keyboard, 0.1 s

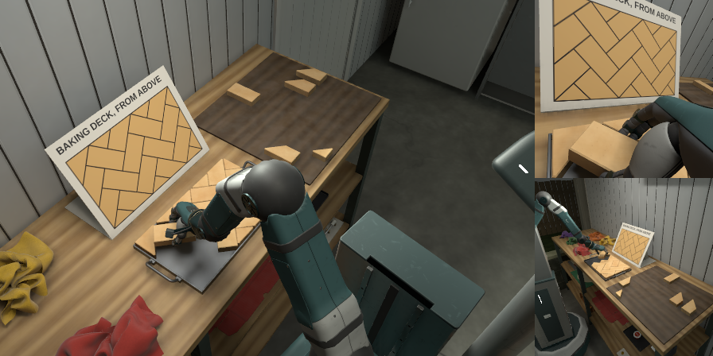R -216 1058 720, -43 90 -4, -19 -5 98, 47, tips 15 14 124, 21 77 125, 4 77 125. Base. Camera 1114, 2 76 65, 100 -3 0

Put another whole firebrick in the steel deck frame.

> f7 x15
